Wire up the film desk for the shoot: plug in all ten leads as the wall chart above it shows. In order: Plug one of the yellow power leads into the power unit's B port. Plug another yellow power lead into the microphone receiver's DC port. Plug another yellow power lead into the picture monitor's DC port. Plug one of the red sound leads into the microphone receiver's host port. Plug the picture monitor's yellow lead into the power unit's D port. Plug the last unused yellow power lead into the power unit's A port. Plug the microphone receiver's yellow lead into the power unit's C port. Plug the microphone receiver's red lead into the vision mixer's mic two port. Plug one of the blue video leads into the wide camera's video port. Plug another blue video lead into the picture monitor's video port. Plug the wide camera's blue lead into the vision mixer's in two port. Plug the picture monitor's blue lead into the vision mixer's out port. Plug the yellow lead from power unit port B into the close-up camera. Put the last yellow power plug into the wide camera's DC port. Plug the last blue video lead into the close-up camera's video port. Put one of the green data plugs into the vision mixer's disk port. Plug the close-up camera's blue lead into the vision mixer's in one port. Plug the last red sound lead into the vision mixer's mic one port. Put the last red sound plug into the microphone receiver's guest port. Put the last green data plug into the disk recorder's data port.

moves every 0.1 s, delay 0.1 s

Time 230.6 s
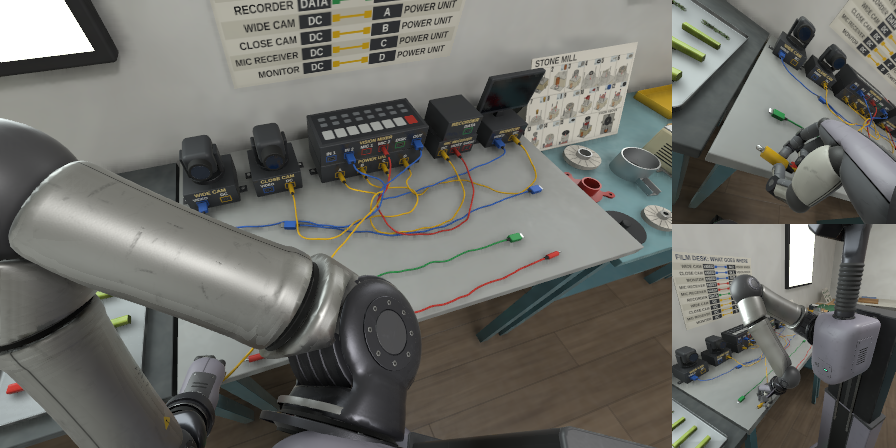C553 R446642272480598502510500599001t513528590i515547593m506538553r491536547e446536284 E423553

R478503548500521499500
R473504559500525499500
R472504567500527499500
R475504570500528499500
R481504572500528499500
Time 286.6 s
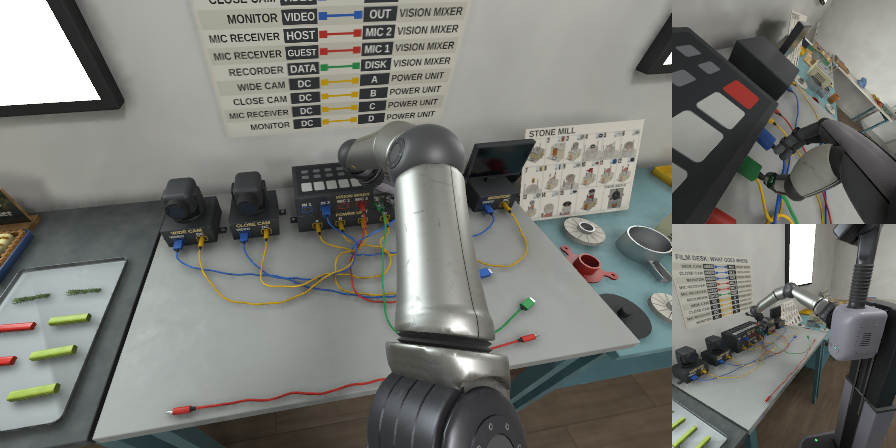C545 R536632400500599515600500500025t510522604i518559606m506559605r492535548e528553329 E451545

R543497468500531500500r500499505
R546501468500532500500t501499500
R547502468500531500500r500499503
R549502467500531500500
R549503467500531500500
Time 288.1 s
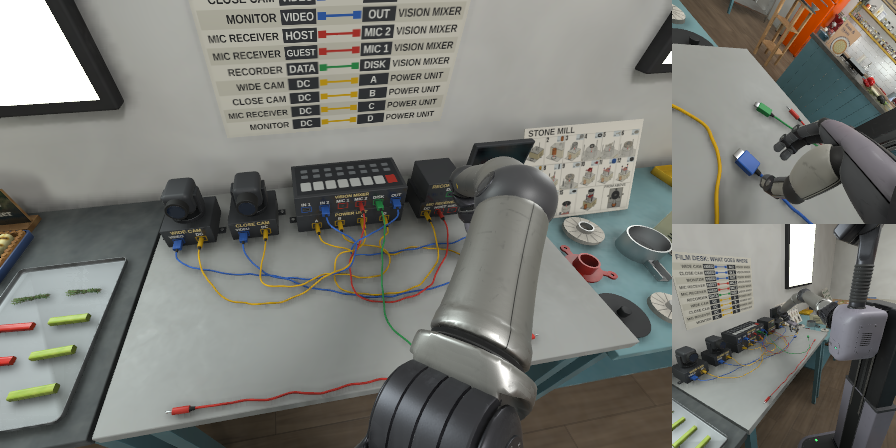C545 R590646364515599505530500405028t512519604i520560605m506560605r492534556e556563322 E451545

hold
hold
R499499499500500500500
hold
hold
hold
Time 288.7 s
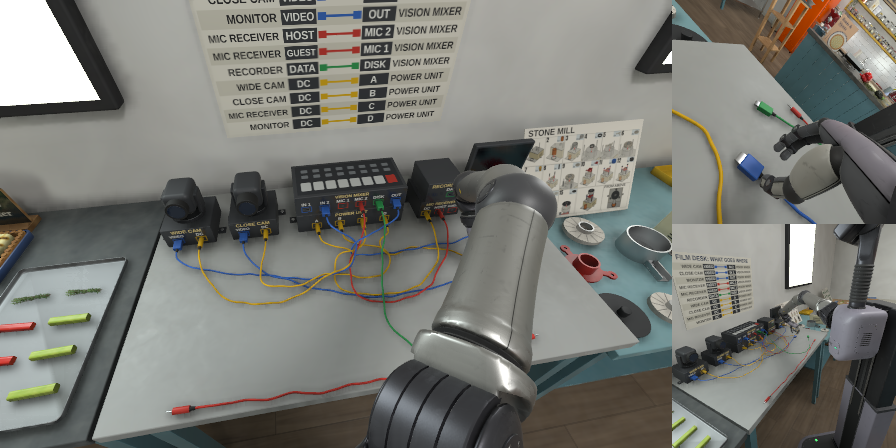C545 R591648363515599505528500404028t512519604i520560605m506560605r492534556e558566322 E451545

R502505500
R505512502
R507519502
R507522501
R505519499
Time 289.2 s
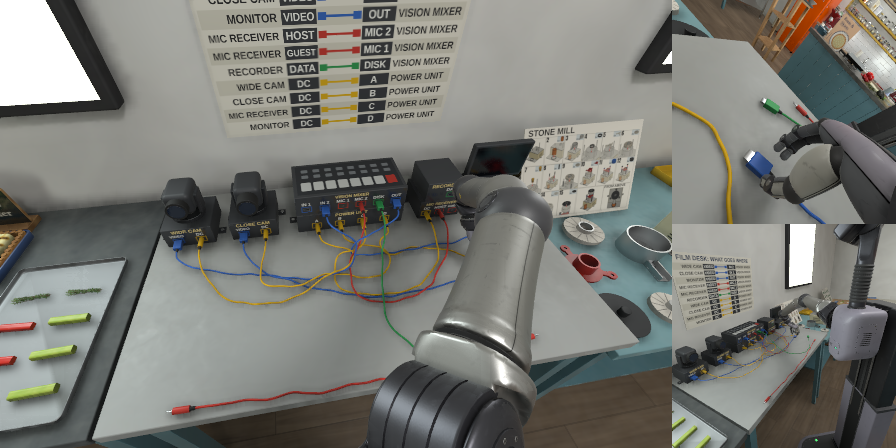C545 R593653364514599504528500404028t512519604i520560605m506560605r492534556e560574322 E451545

R504515498
R501508499
R499504499
hold
Rt501503500i500497500m500496500
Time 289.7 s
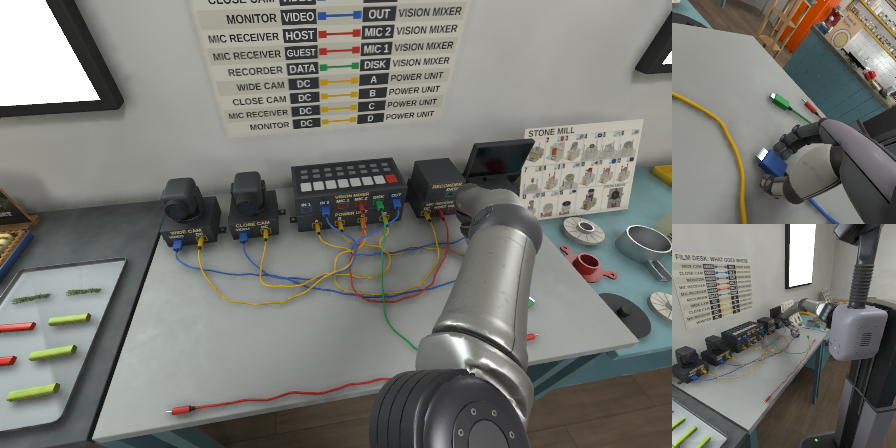C545 R594657364515599504528500404029t512519604i520560605m506560605r492534556e559579322 E451545

Rt501504500i500496500m500495500
Ri500496500
Rt500503500i500496500m500495500
Rt500503500i500496500m500496500
Ri500496500m500496500
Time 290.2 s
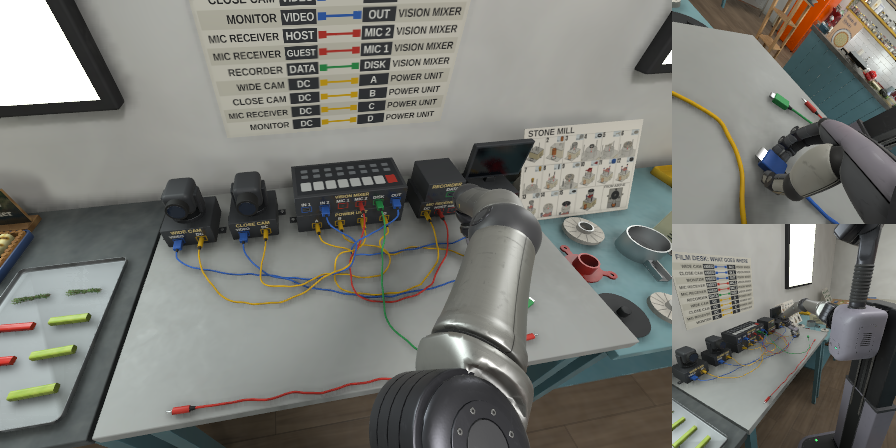C545 R594658364515599504528500404019t513522604i520555605m506554605r492534556e559579322 E451545

Rt500498500i500496500m500501500
Rt500504499i500499499m499498499
Rt501514496i499496498m499494497r500500498
Rt502522493i498492497m499490496
Rt502522492i498491497r500500497
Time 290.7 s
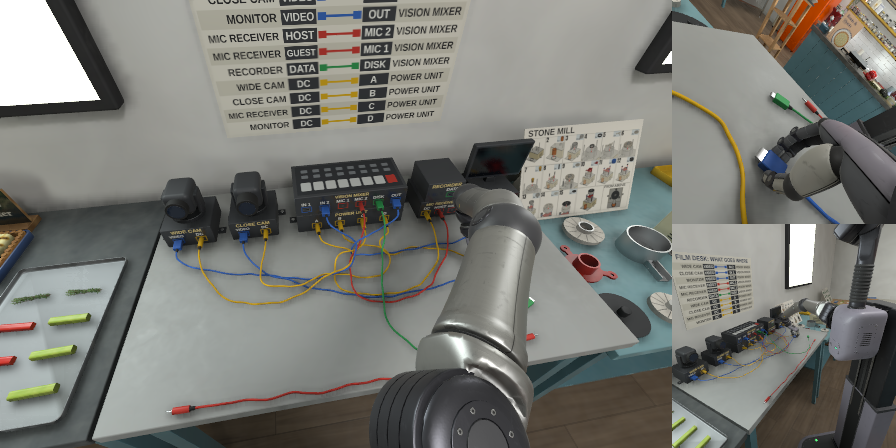C545 R594658364515599504528500404016t513524604i520553605m505553604r492534554e559579322 E451545

Rt502520493i499490497m500490496
Rr500500498
Rr500500498
Rr500500498
hold
Rr500500498
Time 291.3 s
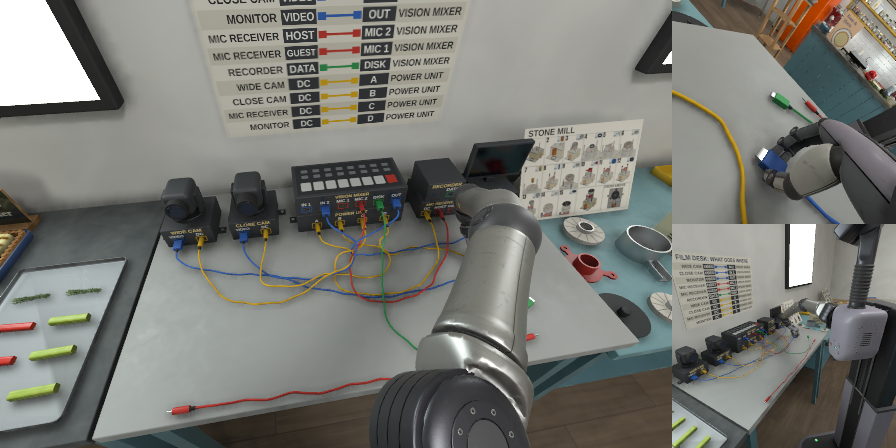C545 R594658364515599505528500404015t513525604i520553605m506553604r492534551e559579322 E451545

hold
hold
Rr500501498
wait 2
R497493499500499499500
R494489499500498500500r499501499
R491486499500496500500
R491484497
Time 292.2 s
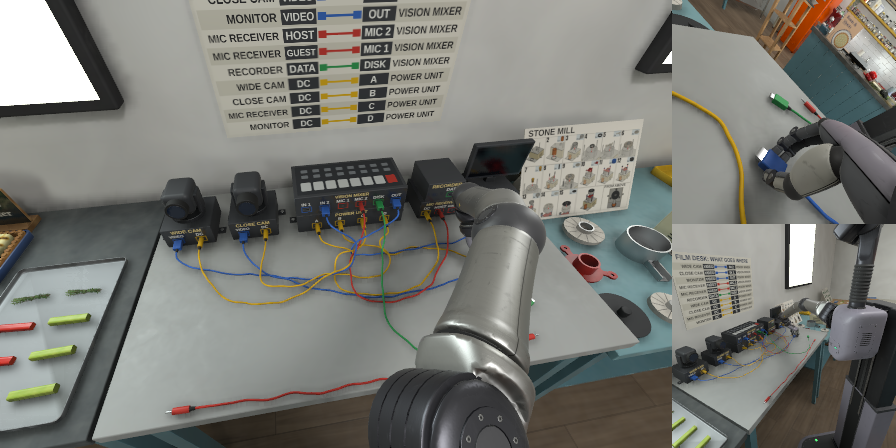C545 R593656364515599505529500404016t513525604i520553605m506553604r492535547e560578321 E451545

R491483498500497500500
R488482498500496500500
R470480498500487500500
R450477497500479500500
R434477495500473500500
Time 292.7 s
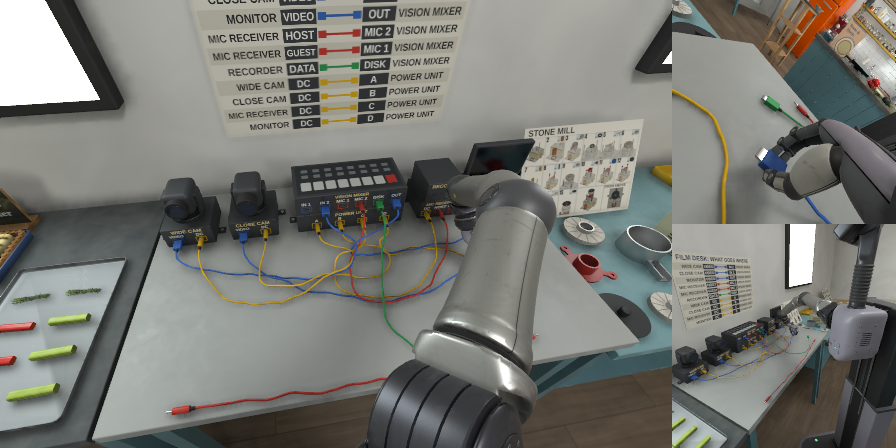C545 R588650364514599506536500407015t513525604i520553605m506553604r491536547e557566322 E451545

R426481493500471500500e468453499
R423486492500470500500
R422489492499471500500
R422489492499472500500
R422489493500473500500
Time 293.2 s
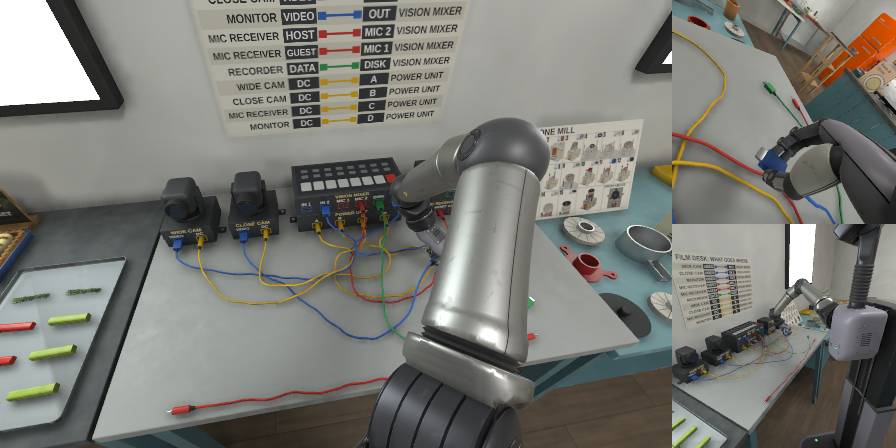C545 R558643363511599512571500429015t513525604i520553605m506553604r491536547e545547322 E451545

R422489494500473500500
R422489497500473501500
R422489502500473501500
R423490507500473501500
R424490513500472500500
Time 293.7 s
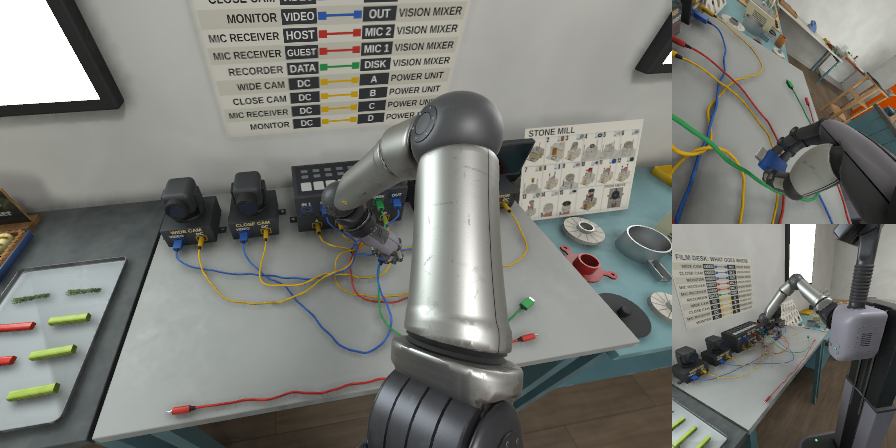C545 R526638362506599515593500462015t513525604i520553605m506553604r491536547e530541323 E451545

R425491519500472500500
R428492526500472500500
R432495531500474501500
R445500532500478501500
R459504529500484501500
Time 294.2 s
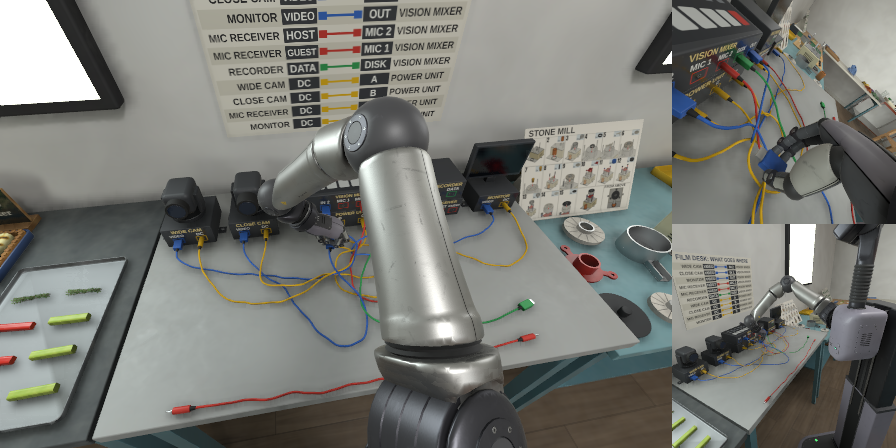C545 R495635371500599516600499501015t513525604i520553605m506553604r491536547e512544324 E451545

R476504520
R489501511501496501500
R497499503
hold
hold
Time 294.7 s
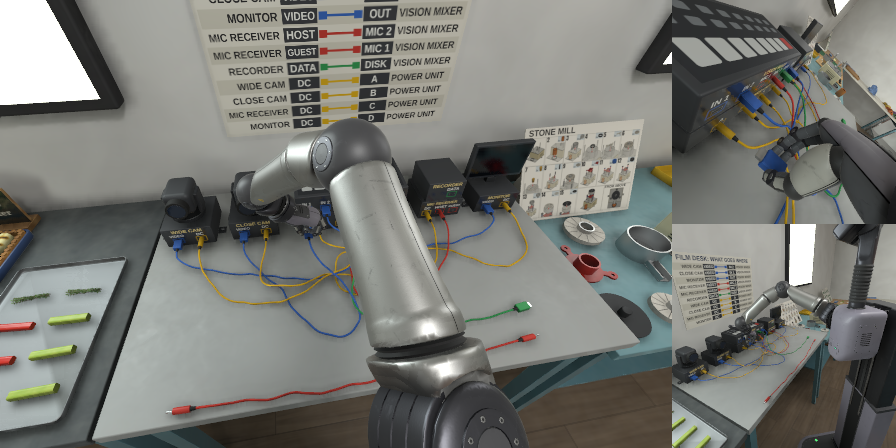C545 R484636379497599516599500516015t513525604i520553605m506553604r491536547e505549325 E451545

hold
hold
hold
R501499500
hold
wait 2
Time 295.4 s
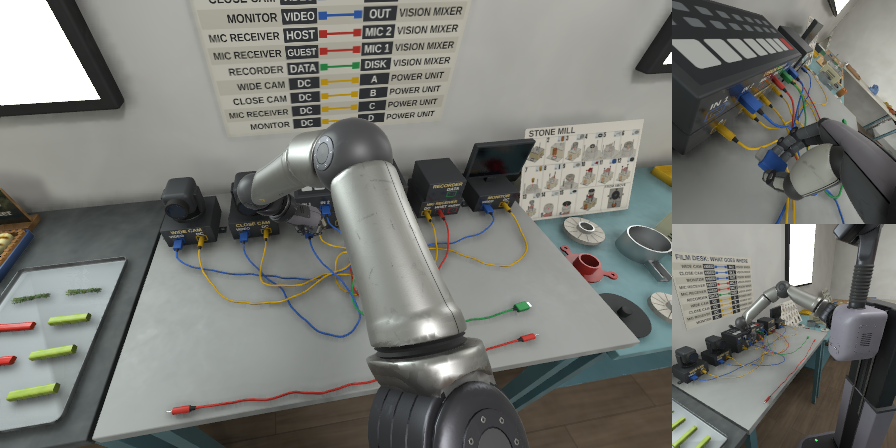C545 R484636380497599516599500516015t513525604i520553605m506553604r491536547e505549325 E451545

hold
R500500506500500499500
R499501515
R498501523
R498501527500499499500
R497501527
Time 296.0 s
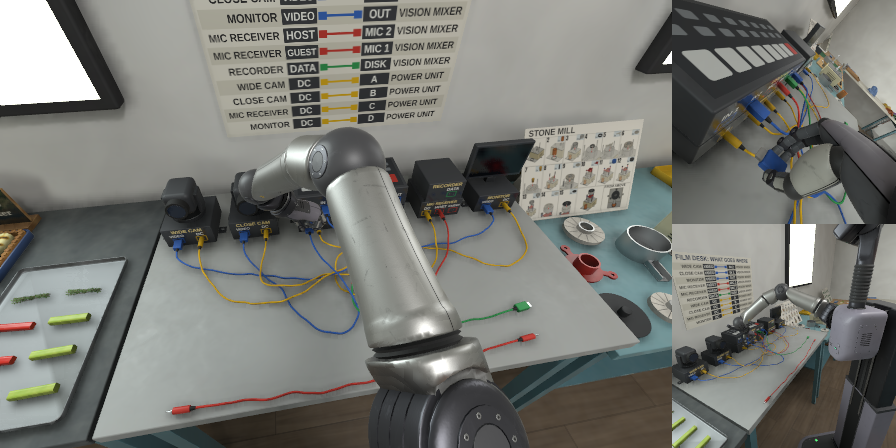C545 R484637385498599516599500516015t513525604i520553605m506553604r491536547e504552326 E451545

R497500526
R497499521
R497499517
R498499512
R499499508
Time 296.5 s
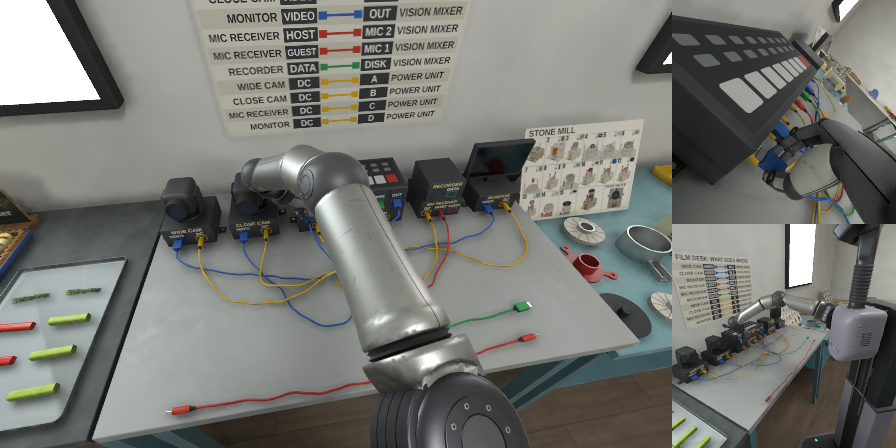C545 R483637395499599515599499516015t513525604i520553605m506553604r491536547e499563328 E451545

R499498505
R499499504
hold
R499499502
Rt505520493i498490497m499490497
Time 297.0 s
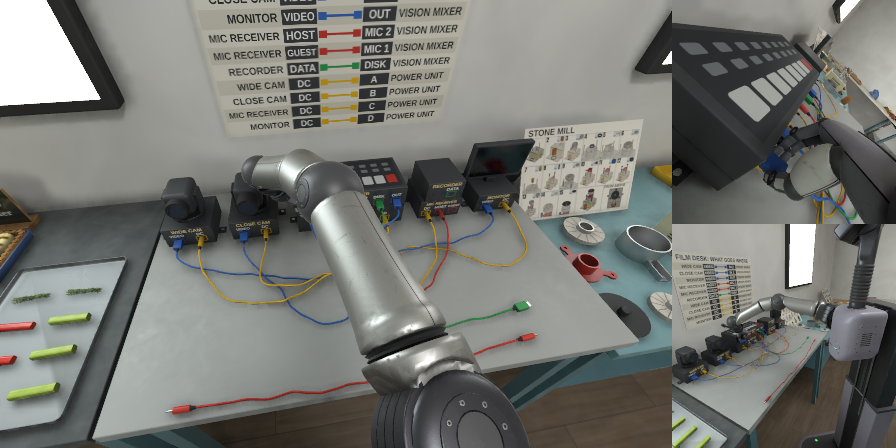C545 R483637397499599516599499516015t511525604i520553605m506553605r491536547e498565328 E451545

R499499501
hold
hold
R497499503t506528488i498486495m499486494
R495500506t506530487i498485494m499485493
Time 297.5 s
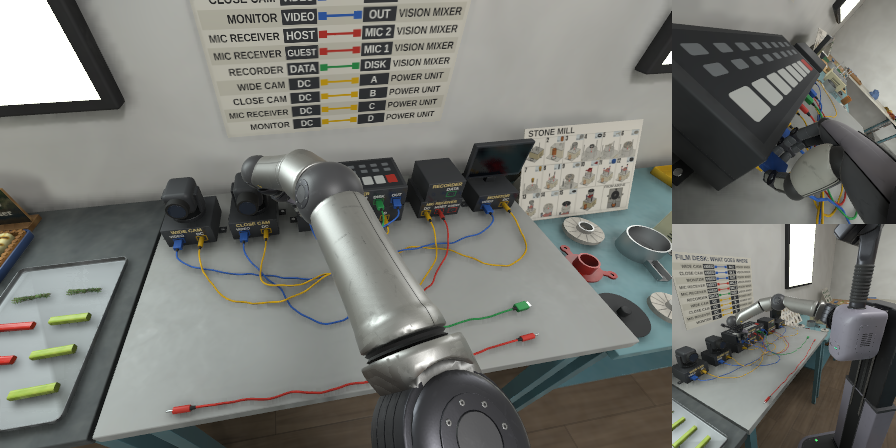C545 R482637397499599516599499517015t512525604i520553605m505553605r491536547e498565328 E451545

R493500508t506531485i498483493m499483492
R492500509
R492501510
R491501511
R492502510t505530486i498483494
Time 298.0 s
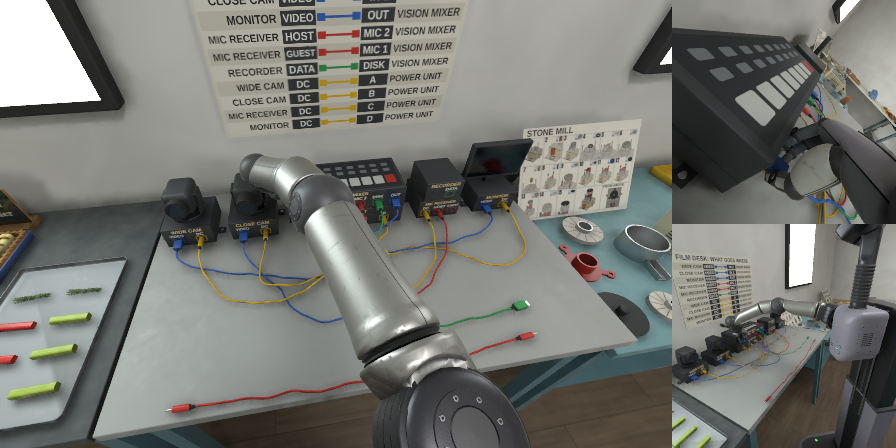C545 R481637400499599515599498516014t511526603i520553605m503553605r491536547e494572328 E451545

R492502508
hold
hold
hold
hold
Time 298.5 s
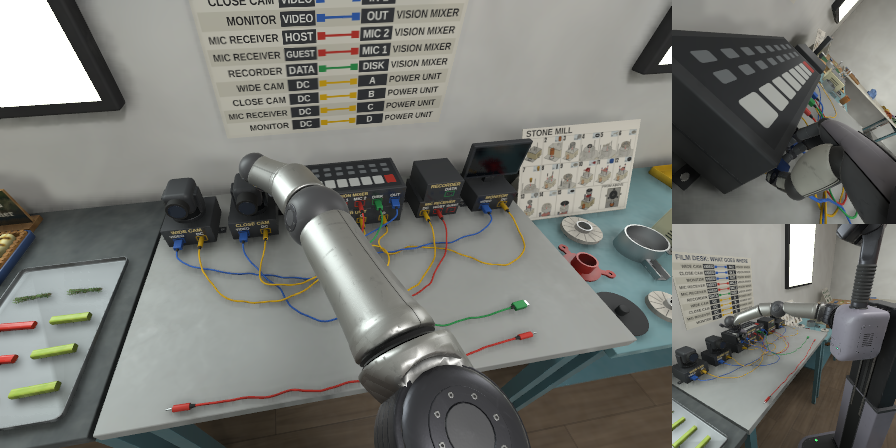C545 R480637401499599515599498515015t509527603i519554606m502554606r491536547e493575329 E451545

R498501502501499500500t503516495i499491497m501490496
R502500498500499500500t500499500i500499500m500499500
R503499496500500500500t500498500i500501500m500501500
R503498494t500498500i500503500m500503500
R503489489t500497500i500504500m500504500
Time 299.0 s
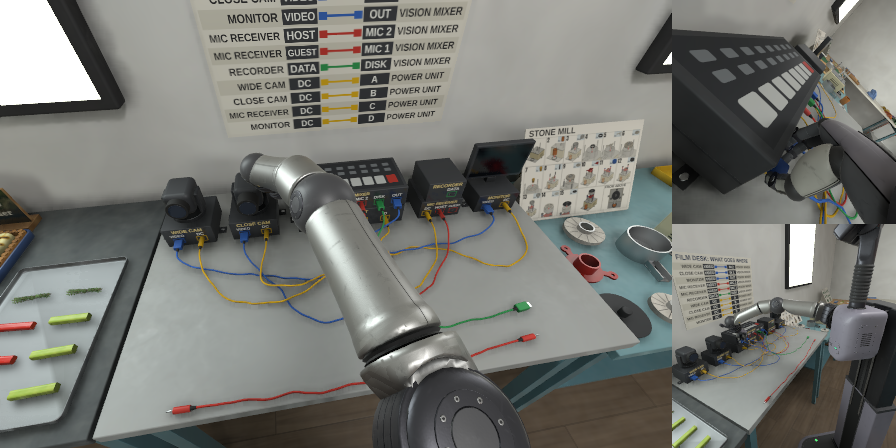C545 R482637399500599515599498515019t509524604i519555606m502556606r491536547e496570327 E451545

R503478482t501494500i500506500m500506500r500499502e510465498
R504470472t502494501i500504500m502504500r501498505
R505470463r501498506
R505476461t502496501i500503500m502503500r500499505
R504484465m501503499r500500504
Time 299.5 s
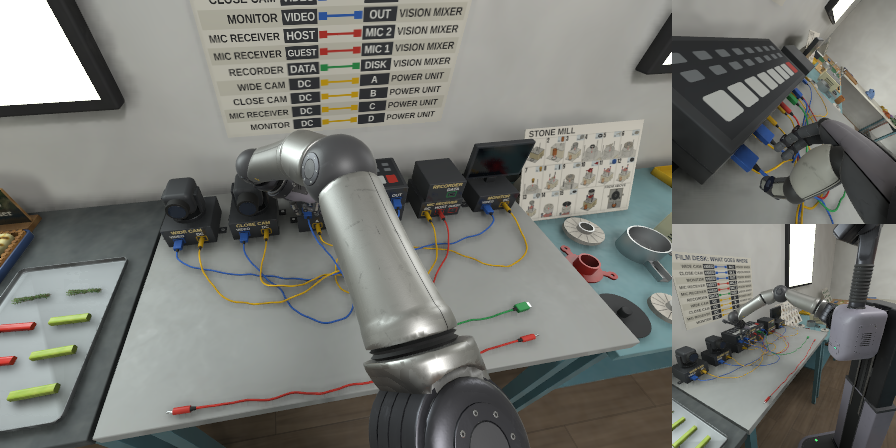C545 R483628388499599516599498515032t511517605i519562606m504562606r492534553e503551325 E451545

R503491476499500500500t501498500
hold
Rm501500500r500500501
hold
hold
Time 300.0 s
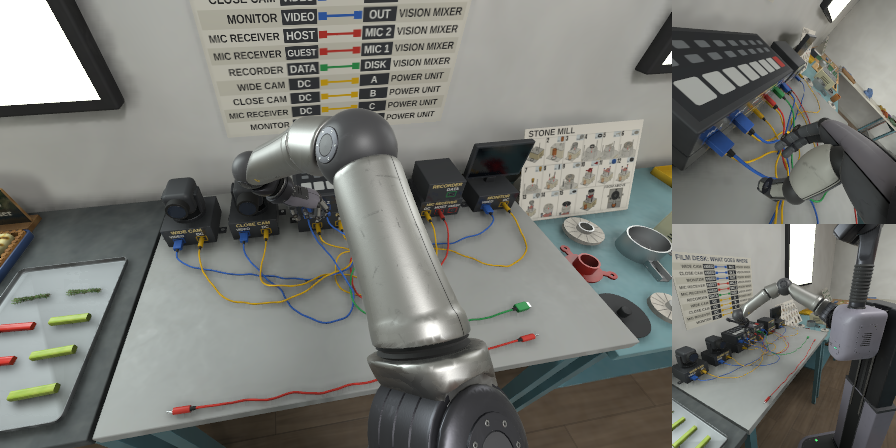C545 R484626382499599515599498515036t512515605i519564606m505564605r492534555e506546324 E451545

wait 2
Rt500499500i500501500m500499500
Rt500494501i499508501m499492497
Rt500485501i496517501m499479483
Rt500479499i495521498m499475466
Rt501481498i495517497m500483467
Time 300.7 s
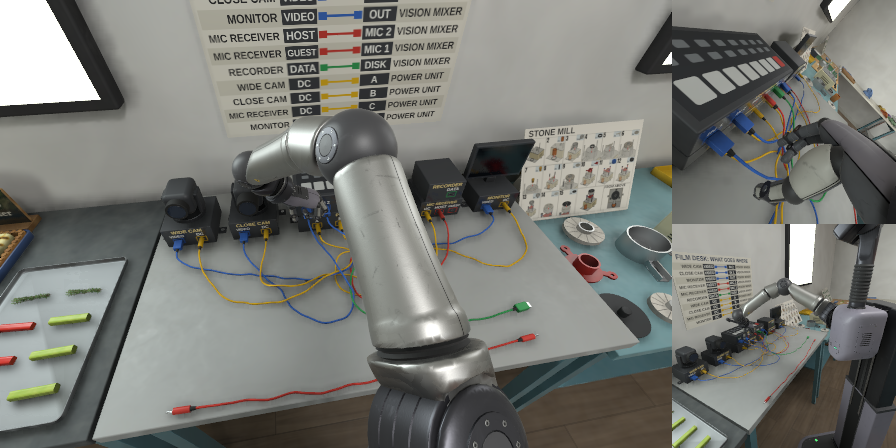C545 R484626382499599515599498515047t512502606i516581607m504543588r492534555e506546324 E451545

Rm500494478
Ri498505498m501499492
Rm501499495
Rt500499500m501500496
Rm500500497
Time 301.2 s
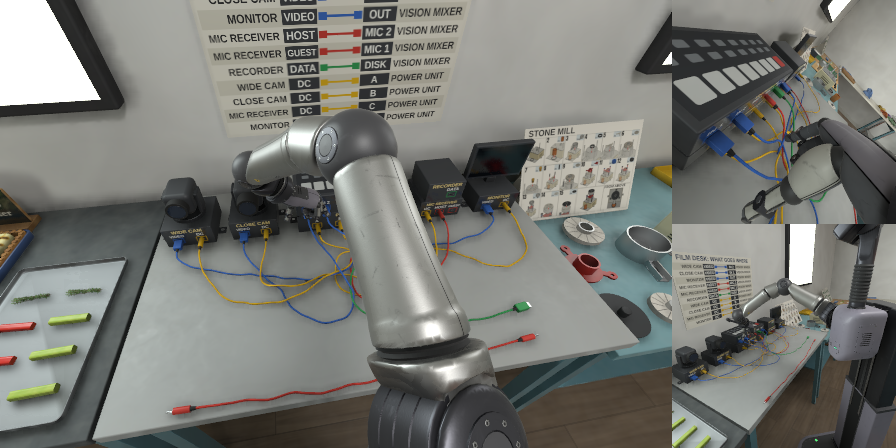C545 R484626382499599515599498515059t513490603i513586605m505536564r492534555e506546324 E451545

R497500491501496500500t500507501i500493498
R492502477501491500500t500511498i500487491
R486505460501484501500t500512494i500487489
R480507446501478501500t500512488i500490488
R476509438501474501500t500511489i501490494
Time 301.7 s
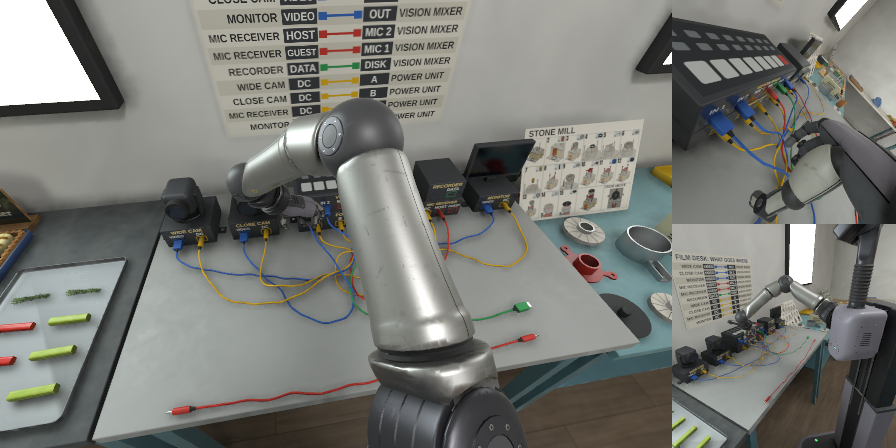C545 R481627374497599516596499527039t513502600i513572596m505537563r492534555e507543322 E451545

R473511434500472501500t500511492i501490497
R471512434500472501500t501511496i501494499e485481481
R470512434500472501500i500495500
R468512435500471501500t500504500
R467513436500471501500t500501500
